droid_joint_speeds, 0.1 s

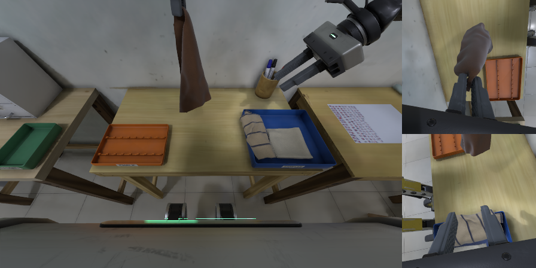R joints 109 69 -103 104 132 -72 -60, 418 -211 237, 0 64 -77, 100 0 0, 36. L joints 120 14 -91 69 -69 103 -52, 479 45 364, 9 0 -100, -93 35 -9, 9. Torso joints 335. Base. Head 0 56. Camera 111 0 446, 56 0 -83, 0 -100 0

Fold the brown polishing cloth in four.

[0.00, 0.00, 0.00, 0.00, 0.00, 0.00, 0.00, 0.67, 0.00, 0.00, 0.00, 0.00, 0.00, 0.00, 0.00, 0.96, 0.000, 0.000, 0.000, 0.00, 0.00, 0.00]
